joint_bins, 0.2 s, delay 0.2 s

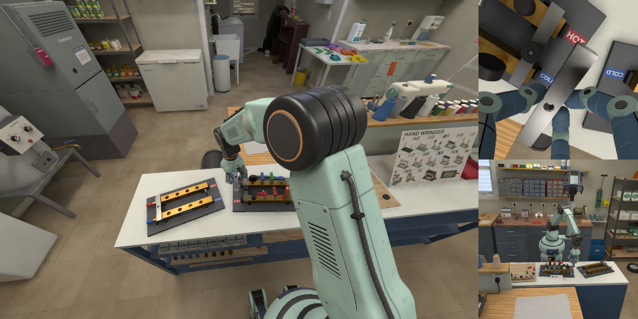R joints -22 31 94 -9 49 -60, 483 178 125, 0 -7 -100, 4 100 -7, 16, tips 0 -21 146, 10 9 143, -10 9 143. Torso joints 284. Base. Head -6 47. Camera 51 202 715, 68 -7 -73, -11 -99 0

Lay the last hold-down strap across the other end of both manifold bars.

111 140 111 125 135 124 2 128 128 128 128 128 128 128 128 128 128 128 128 128 128 128
